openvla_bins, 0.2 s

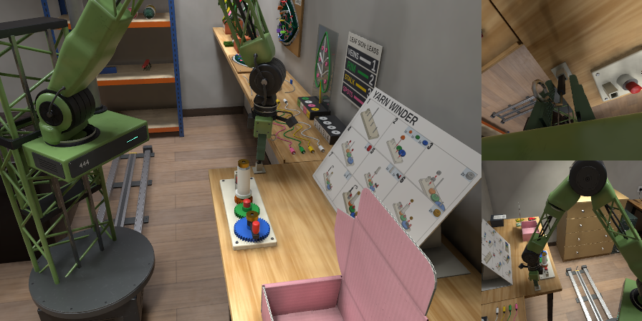R 58 -11 1119, -6 87 49, -9 48 -87, 28. Base. Camera 580, 0 -88 -48

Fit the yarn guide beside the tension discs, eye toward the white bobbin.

127 129 128 128 128 128 0 128 128 128
